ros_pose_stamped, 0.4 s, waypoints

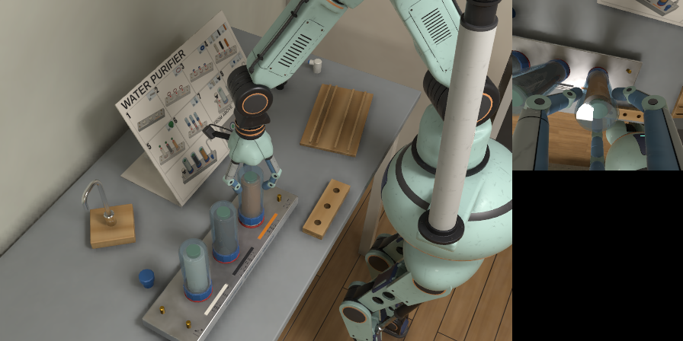R 314 279 169, 0 1 -100, -33 -94 -1, 51, tips 0 -34 146, 28 16 146, -30 16 146. Base. Camera -135 1033 1189, 33 -57 -75, -87 -50 0
pose: {position: {x: 0.3143, y: 0.2793, z: 0.1687}, orientation: {x: -0.985, y: 0.170, z: 0.001, w: 0.004}}
gripper: {position: 0.0510}
thumb: {thumb_x: 0.0000, thumb_y: -0.0339, thumb_z: 0.1465}
index: {index_x: 0.0284, index_y: 0.0163, index_z: 0.1457}
middle: {middle_x: -0.0298, middle_y: 0.0163, middle_z: 0.1463}
base: {forward: 0.0000, left: 0.0000, turn_left: 0.000}

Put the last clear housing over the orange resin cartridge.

pose: {position: {x: 0.3141, y: 0.2792, z: 0.1677}, orientation: {x: -0.968, y: 0.251, z: 0.001, w: 0.004}}
gripper: {position: 0.0362}
thumb: {thumb_x: 0.0000, thumb_y: -0.0198, thumb_z: 0.1420}
index: {index_x: 0.0129, index_y: 0.0074, index_z: 0.1402}
middle: {middle_x: -0.0141, middle_y: 0.0046, middle_z: 0.1402}
base: {forward: 0.0000, left: 0.0002, turn_left: 0.000}
